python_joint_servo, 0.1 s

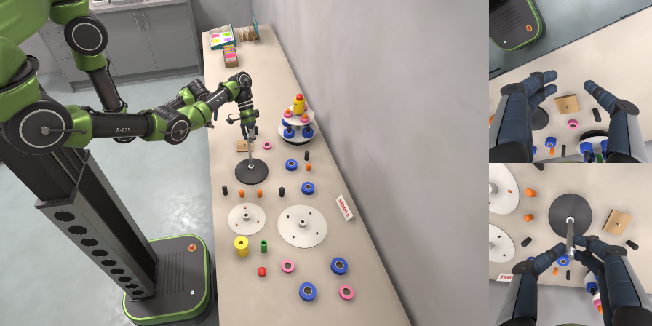R joints -44 47 43 -36 -110 -66, 563 161 217, -1 0 -100, -24 97 1, 5, tips 0 -14 144, 12 12 145, -12 4 144. L joints 23 -10 111 -25 -70 -140, 408 411 132, 0 0 -100, 47 88 0, 40, tips 0 29 145, 12 -28 146, -12 -28 146. Torso joints 809. Base. Camera 486 -746 1044, 3 68 -73, 99 -13 -7
right.servo_j([-0.768, 0.827, 0.759, -0.623, -1.911, -1.156])
right.gripper.move(0.005)
right.move_thumb(0.000, -0.014, 0.144)
right.move_index(0.012, 0.012, 0.145)
right.move_middle(-0.012, 0.004, 0.144)
left.servo_j([0.410, -0.166, 1.943, -0.437, -1.228, -2.439])
left.gripper.move(0.040)
left.move_thumb(0.000, 0.029, 0.145)
left.move_index(0.012, -0.028, 0.146)
left.move_middle(-0.012, -0.028, 0.146)
torso.move(0.809)
base.move(0.000, 0.000, 0.000)

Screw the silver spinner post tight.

right.servo_j([-0.785, 0.660, 1.063, -0.698, -1.644, -1.714])
right.gripper.move(0.004)
right.move_thumb(0.000, -0.012, 0.143)
right.move_index(0.012, 0.011, 0.145)
left.servo_j([0.409, -0.166, 1.942, -0.437, -1.227, -2.439])
left.move_thumb(0.000, 0.030, 0.145)
left.move_index(0.012, -0.028, 0.147)
left.move_middle(-0.012, -0.028, 0.147)
